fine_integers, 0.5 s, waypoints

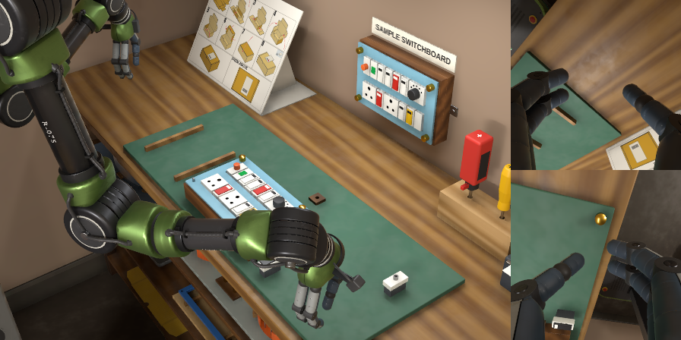R 378 -534 95, 0 1 -100, -95 -31 0, 23, tips 0 -21 145, 12 20 147, -12 19 147. L 461 385 166, 0 0 -100, 73 69 0, 56, tips 0 37 146, 12 -36 146, -12 -36 147. Base. Camera -131 -1194 1006, 42 69 -59, 83 -55 -6
37846,-53447,9533,-25346,18468,25,2322,0,-2068,14542,1152,1989,14688,-1152,1939,14653,46117,38490,16629,-12438,-28830,35,5590,0,3719,14566,1152,-3575,14634,-1151,-3588,14652,0,0,0

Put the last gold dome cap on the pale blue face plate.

37746,-56498,8133,-25450,18445,-42,2292,0,-2047,14556,1151,1978,14693,-1151,1995,14649,46105,38548,16604,-12435,-28826,40,5626,0,3605,14486,1152,-3608,14638,-1151,-3622,14656,-11,-21,-1
